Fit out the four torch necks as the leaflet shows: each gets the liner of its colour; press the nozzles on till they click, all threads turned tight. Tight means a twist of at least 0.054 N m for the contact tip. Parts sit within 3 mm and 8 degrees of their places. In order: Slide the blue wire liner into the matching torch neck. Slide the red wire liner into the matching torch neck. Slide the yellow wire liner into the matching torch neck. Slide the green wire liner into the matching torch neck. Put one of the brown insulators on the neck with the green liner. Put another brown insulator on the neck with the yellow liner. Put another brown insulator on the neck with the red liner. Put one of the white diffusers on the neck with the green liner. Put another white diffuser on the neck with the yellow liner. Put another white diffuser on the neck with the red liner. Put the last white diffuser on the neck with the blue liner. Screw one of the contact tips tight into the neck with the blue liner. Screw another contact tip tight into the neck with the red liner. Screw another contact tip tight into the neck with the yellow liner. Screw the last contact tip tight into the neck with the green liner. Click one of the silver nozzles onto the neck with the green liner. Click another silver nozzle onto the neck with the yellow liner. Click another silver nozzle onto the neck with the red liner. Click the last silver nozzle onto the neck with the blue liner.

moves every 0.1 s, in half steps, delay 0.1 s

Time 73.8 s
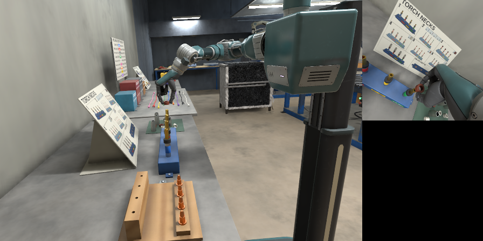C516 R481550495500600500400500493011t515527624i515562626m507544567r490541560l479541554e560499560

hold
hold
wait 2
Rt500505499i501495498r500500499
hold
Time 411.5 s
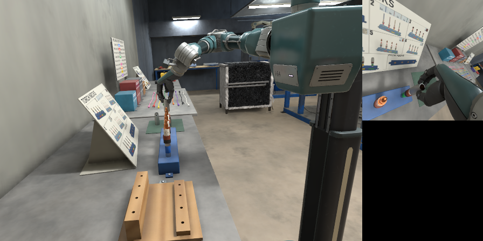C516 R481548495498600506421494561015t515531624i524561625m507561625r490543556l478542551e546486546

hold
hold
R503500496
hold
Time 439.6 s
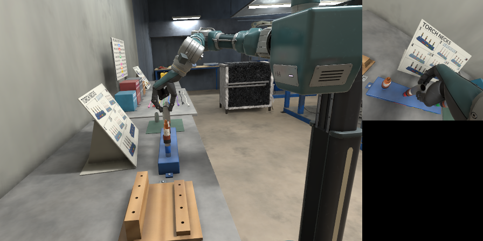C516 R484547451502600497401502514016t515529624i523560625m506561625r490543556l478542551e525485530

R504506499502542500500
R502504498500542500500
R502504498500542500500
R502504498500542500500
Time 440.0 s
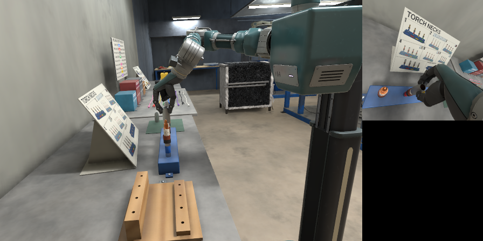C516 R484548451501600497409502542016t515529624i523560625m506561625r490543556l478542551e519485523

R502504498502540500500
R502504498502526500500
hold
hold
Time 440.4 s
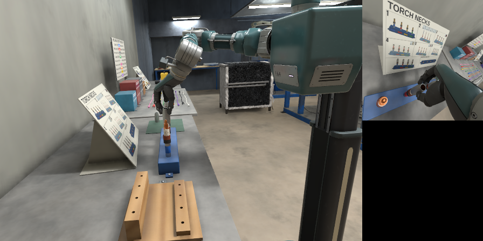C516 R484549451500600497421502561016t515529624i523560625m506561625r490543556l478542551e514486517

R502504498t502516495i499489496m500494497
R502508498t503525491i498484494m499490495r500500501
R503512496t503528490i497483494m499489495
R503518496500500498500t503528489m499488495
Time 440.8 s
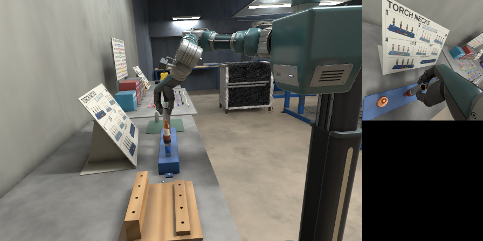C516 R484550451500600497421502561015t514530624i524559625m506561625r490543556l478542551e514486517

R502518498i497484493r500500499
R504520499
R504522499
R504522499
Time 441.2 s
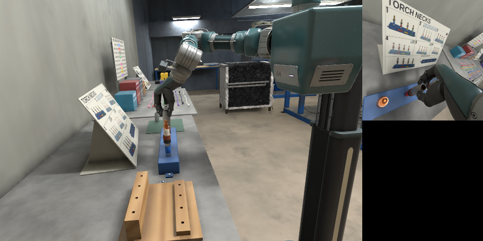C516 R484552450500600497421502562015t514530624i524559625m506561625r490543556l478542551e514487516

R502520498
R504516501
R504514501t505528489
R504512501
R504506501
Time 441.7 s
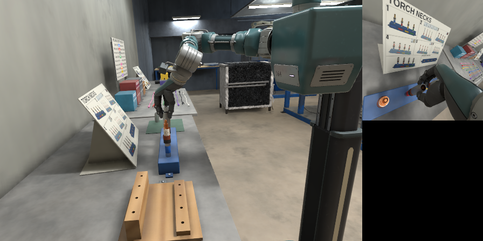C516 R484553450500600497421502562015t513530624i524559625m506561624r490543556l478542551e514488516

R504500501
R504496499
R504494499
R504494499
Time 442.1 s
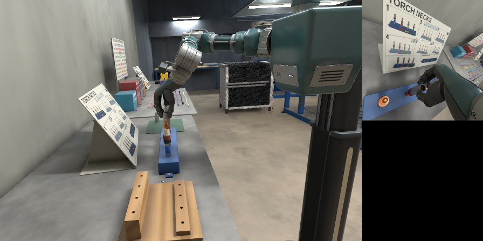C516 R484552450501600497421502562015t514530624i524559625m506561625r490543556l478542551e514487516

hold
R502494498
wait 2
R502498498t503515496i498492497m500494497
Rt500501500i500500501m500499500
Rt500499500i500501500m500501500
Rt500499500i500501500m500502500
R502498498t500499499i500502499m500502499
R502494498t500498500i500502500m500503500
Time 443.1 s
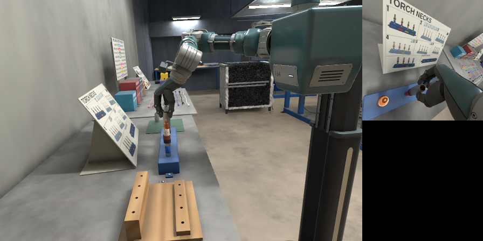C516 R484552451501600497421502561019t514527624i524561625m506562625r490543556l478542551e514487516

R502482498t501493500i500509500m500508500r500498504l500499503
R504472501t501495500i500509500r500499503
R501464510t501497500m500505500r500498507l501498506
R497464526500498500500r500500504
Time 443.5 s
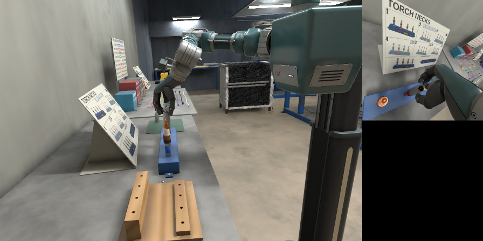C516 R484549451501600497421502562032t514522624i524569625m506569625r490542559l478541553e514486517

R491466555500496502500r500500504l500500503e543484554
R485472581500494502500r500500502l500500502e563490575
R480478604500492500500r500500502l500500502e581500588
R477482612502490500500e591508589
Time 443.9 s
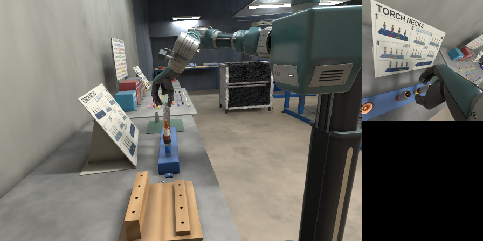C516 R482543461500600497420502560034t515522624i524571625m506571625r490541564l478540558e522483527

R476486616502490500500r500499501
R476488616502490502500
R478494616502488502500r500499501
R476500618502488502500
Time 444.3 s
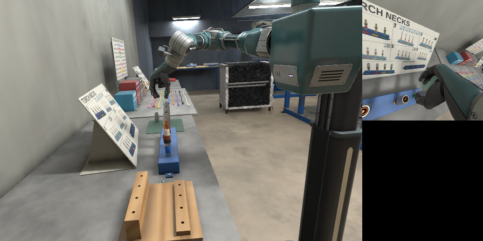C516 R477540484501600498416502554034t515522624i524571625m506571625r490541565l478540559e540485543

R476510616502488500500
R476518616502488500500
R477526614502486502500
R477532612502486502500
